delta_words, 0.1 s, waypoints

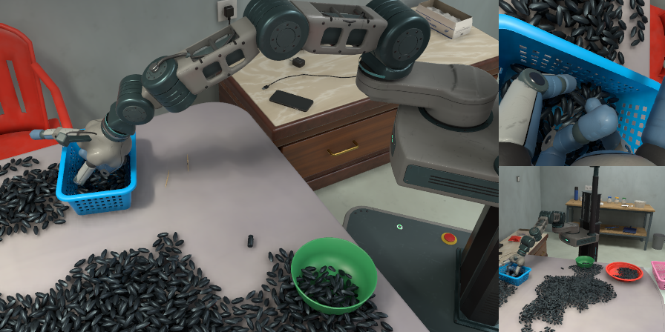R -357 744 783, -57 81 13, 21 0 98, 22, tips 0 -23 159, 124 0 138, 0 19 157, 24 0 99. Camera 1488, 0 68 73, 100 0 0

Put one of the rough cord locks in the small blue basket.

R left 2 down 8 tipnear 1 tipright 6 close 15t500503499i500500500m500496498r500500500
